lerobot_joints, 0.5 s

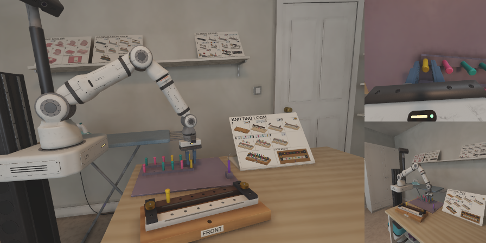R joints -16 56 95 0 29 93, 606 152 55, 0 0 -100, -98 -22 0, 25. Torso joints 604. Base. Camera 550 -695 406, 2 99 -15, 100 -3 -6
{"j1.pos": -15.6, "j2.pos": 56.3, "j3.pos": 94.7, "j4.pos": -0.4, "j5.pos": 28.8, "j6.pos": 93.3, "grip.pos": 23, "t1.pos": 603.8, "forward.pos": 0.0, "left.pos": 0.0, "turn_left.pos": 0.0}

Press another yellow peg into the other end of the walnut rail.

{"j1.pos": -15.6, "j2.pos": 56.3, "j3.pos": 94.7, "j4.pos": -0.4, "j5.pos": 28.9, "j6.pos": 93.3, "grip.pos": 0, "t1.pos": 603.8, "forward.pos": 0.0, "left.pos": 0.0, "turn_left.pos": 0.0}
